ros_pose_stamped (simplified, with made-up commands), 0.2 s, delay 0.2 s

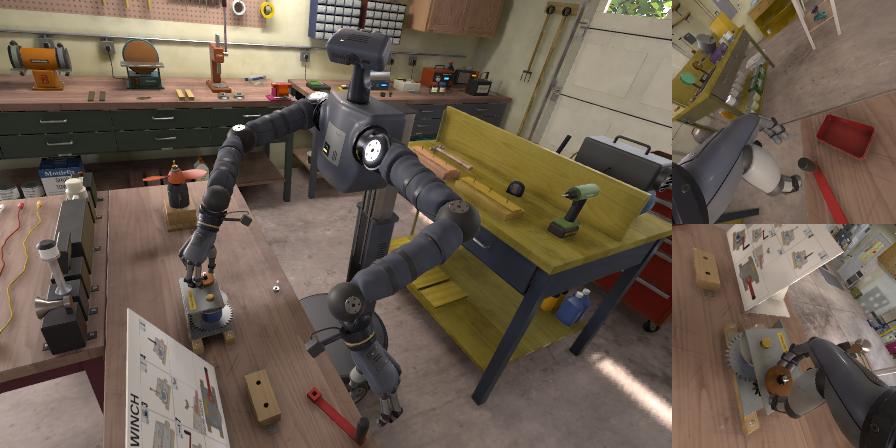R 585 201 112, -1 -2 -100, 72 70 -2, 41, tips 15 18 124, 24 74 126, 6 75 126, -10 42 56, -22 42 51. L 361 708 136, 0 0 -100, 37 -93 0, 58, tips 15 -10 125, 24 -83 126, 7 -83 126, -10 -40 66, -21 -39 59. Base. Camera 678 1021 821, -43 -73 -54, -89 45 11
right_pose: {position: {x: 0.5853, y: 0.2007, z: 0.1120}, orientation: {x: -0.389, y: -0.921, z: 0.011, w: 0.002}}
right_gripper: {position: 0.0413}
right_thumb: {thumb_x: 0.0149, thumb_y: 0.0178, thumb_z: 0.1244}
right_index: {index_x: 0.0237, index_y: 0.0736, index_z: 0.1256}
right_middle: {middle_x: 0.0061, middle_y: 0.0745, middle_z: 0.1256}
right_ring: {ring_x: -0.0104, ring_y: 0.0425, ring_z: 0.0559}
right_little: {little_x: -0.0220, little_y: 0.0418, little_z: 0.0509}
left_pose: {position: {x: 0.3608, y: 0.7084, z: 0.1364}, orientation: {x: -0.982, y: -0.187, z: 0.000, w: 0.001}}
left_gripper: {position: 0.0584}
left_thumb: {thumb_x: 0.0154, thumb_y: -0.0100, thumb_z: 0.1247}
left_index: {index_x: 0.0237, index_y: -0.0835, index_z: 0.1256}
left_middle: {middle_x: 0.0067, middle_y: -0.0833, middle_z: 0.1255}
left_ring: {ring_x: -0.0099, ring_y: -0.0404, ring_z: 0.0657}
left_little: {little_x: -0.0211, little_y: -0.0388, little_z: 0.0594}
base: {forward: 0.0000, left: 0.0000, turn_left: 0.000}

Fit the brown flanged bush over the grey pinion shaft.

right_pose: {position: {x: 0.5846, y: 0.2008, z: 0.1219}, orientation: {x: -0.390, y: -0.921, z: 0.003, w: 0.002}}
right_gripper: {position: 0.0473}
right_thumb: {thumb_x: 0.0146, thumb_y: 0.0144, thumb_z: 0.1244}
right_index: {index_x: 0.0239, index_y: 0.0761, index_z: 0.1255}
right_middle: {middle_x: 0.0061, middle_y: 0.0770, middle_z: 0.1255}
right_ring: {ring_x: -0.0106, ring_y: 0.0427, ring_z: 0.0557}
right_little: {little_x: -0.0214, little_y: 0.0414, little_z: 0.0512}
left_pose: {position: {x: 0.3607, y: 0.7084, z: 0.1364}, orientation: {x: -0.982, y: -0.187, z: 0.000, w: 0.001}}
left_gripper: {position: 0.0588}
left_thumb: {thumb_x: 0.0155, thumb_y: -0.0095, thumb_z: 0.1247}
left_index: {index_x: 0.0237, index_y: -0.0837, index_z: 0.1256}
left_middle: {middle_x: 0.0066, middle_y: -0.0839, middle_z: 0.1258}
left_ring: {ring_x: -0.0099, ring_y: -0.0411, ring_z: 0.0654}
left_little: {little_x: -0.0208, little_y: -0.0388, little_z: 0.0594}
